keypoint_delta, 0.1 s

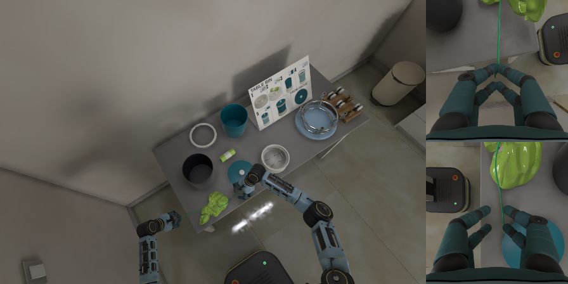R 36 1240 234, -34 91 -23, -55 1 84, 19, tips 18 -18 131, 19 18 131, -19 18 131, -19 -18 131. L -303 1229 102, 35 90 26, 36 13 -92, 0, tips 18 5 131, 19 -4 132, -19 -5 131, -19 4 132. Base. Camera 1313, -8 91 40, 100 9 0

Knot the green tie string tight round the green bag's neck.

R468503487538513515527512518t500500500i500500500m500500500r500500500 L500500500t500471480i500540466m500538468r500460466 B500500500
